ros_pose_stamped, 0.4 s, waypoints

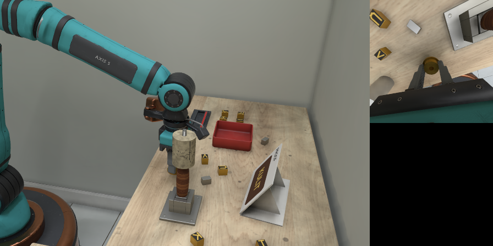R 634 -205 47, 0 0 -100, -52 -85 0, 33. Camera 510 -1026 614, 16 87 -46, 99 -16 3
pose: {position: {x: 0.6343, y: -0.2047, z: 0.0472}, orientation: {x: -0.963, y: 0.269, z: 0.002, w: 0.001}}
gripper: {position: 0.0329}

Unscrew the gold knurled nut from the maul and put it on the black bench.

pose: {position: {x: 0.6340, y: -0.2043, z: 0.0178}, orientation: {x: -0.963, y: 0.269, z: 0.001, w: 0.002}}
gripper: {position: 0.0014}
